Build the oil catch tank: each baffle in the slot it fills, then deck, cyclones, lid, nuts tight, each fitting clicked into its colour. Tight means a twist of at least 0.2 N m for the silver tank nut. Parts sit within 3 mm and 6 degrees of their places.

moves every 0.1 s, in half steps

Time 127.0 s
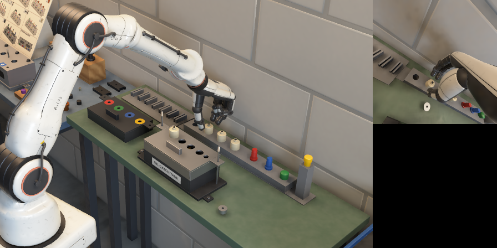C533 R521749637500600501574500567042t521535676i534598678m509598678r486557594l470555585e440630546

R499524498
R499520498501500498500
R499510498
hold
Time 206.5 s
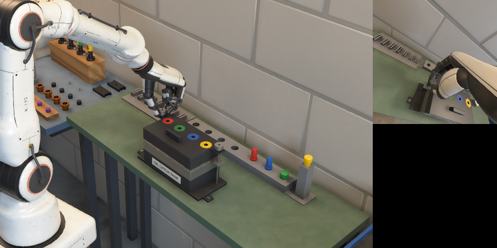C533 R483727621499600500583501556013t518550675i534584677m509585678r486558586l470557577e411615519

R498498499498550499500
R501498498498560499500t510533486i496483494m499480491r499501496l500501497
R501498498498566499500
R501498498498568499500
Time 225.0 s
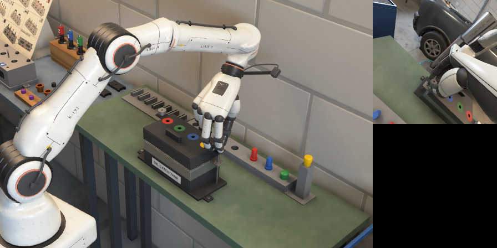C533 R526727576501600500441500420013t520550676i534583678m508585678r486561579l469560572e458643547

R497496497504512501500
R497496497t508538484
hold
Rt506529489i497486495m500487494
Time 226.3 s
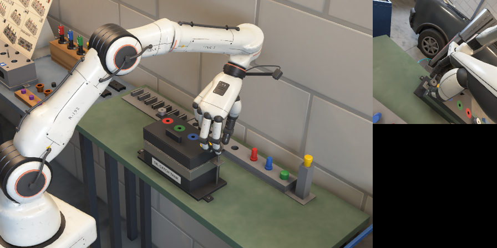C533 R526727576500600501439501421034t521539676i534593678m508595678r486559583l469558575e459643547

Rt500500501r500496506l501498507
Rm500499500r500497505l501500505
Rl500501504
Rr500500503l500500503
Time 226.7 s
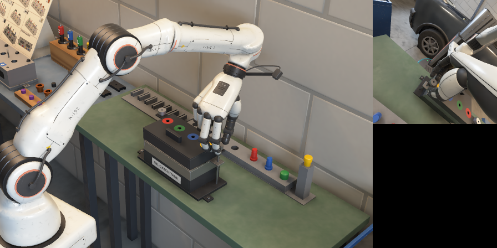C533 R526727576500600501439501421034t521539677i534594678m509594678r486555591l470556583e459643547

Rr500501502
hold
Rr500501502
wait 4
R499498498
hold
hold
hold
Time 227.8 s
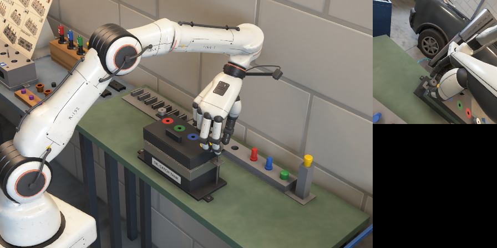C533 R526727576500600501439501421034t521539677i534594678m509594678r486557594l469556585e459643547

R496498499498474499500t500501500i499499500m500499500
R496500501498446499500
R493500502501434498500
R496498501501432498500
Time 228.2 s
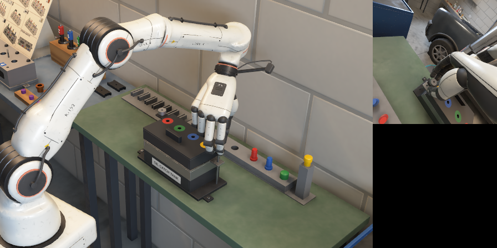C533 R526727576500600501467501405032t521540677i533593678m509593678r486557594l469556585e453638546

R496498499498428499500
R496498499498424499500
R494498500501422498500
R494498498501418498500
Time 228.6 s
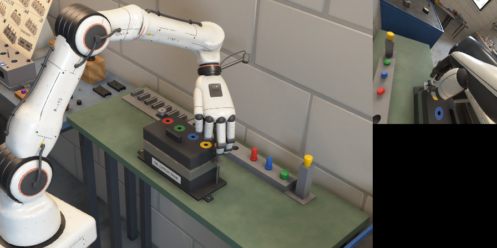C533 R526727576500600501524501403032t522540677i533593678m509593678r486557594l469556585e440628541

R494498498499414498500
R494498498501410498500
R494498498501410498500t499499500
R495498496501410498500
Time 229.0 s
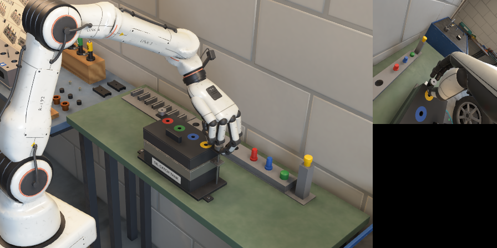C533 R525727576500600500579500439032t522540677i533593678m509593678r486557594l469556585e427619529

R497498497501412498500
R497498497502418499500t498499500
R497498497502430499500
R497498495502438499500
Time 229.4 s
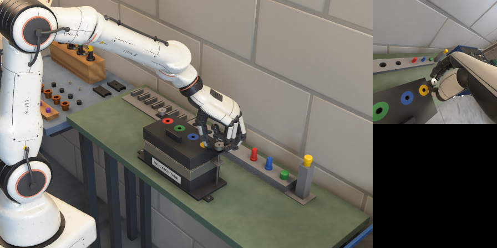C533 R525727576499600499600501496032t521540677i533593678m509593678r486557594l469556585e417616518

R499498496504450499500
R499498496505460497500
R499498496502464499500t501500500
R501498496502466499500
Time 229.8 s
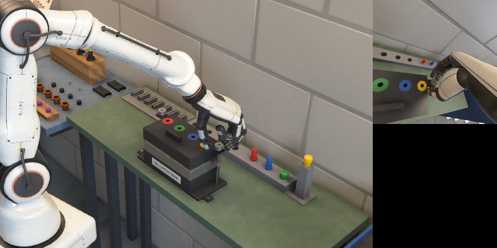C533 R524727576500600500595500530033t520539677i533593678m509593678r486557594l469556585e415615515

R503498497502470499500
R501498496502470501500
R499498498502470501500
R501498498502470501500
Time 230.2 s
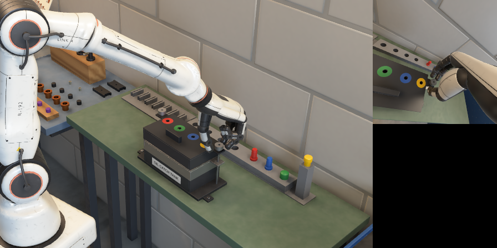C533 R525727575500600500587500549033t521539677i533593678m509593678r486557594l469556585e416615515

R501498498502470501500
R501500498502468501500
R499500498502462501500
R501498498502458501500t500501500
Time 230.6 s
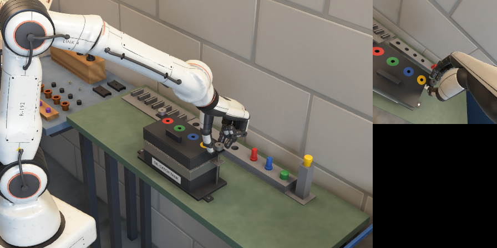C533 R525727575500600500572500569033t521539677i533593678m509593678r486557594l469556585e420616515

R501498498502468501500t500505500i500496500m500495500
R498498499502486501500
R496498499t500505500i500496500m500495500
Rt500504500i500496500m500495500
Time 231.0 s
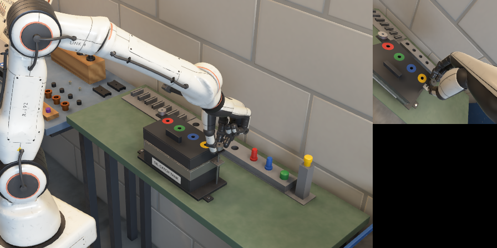C533 R525727575500600501558499582023t521544677i533589678m509588678r486557594l469556585e422616515

Rt500504500i500496500m500495500
Rt500504500i500495500m500500499
R498500499500510500500t500500499i500499500m500498499
R498500499500528500500t501515495i499494497m500491496r500501498l501500498
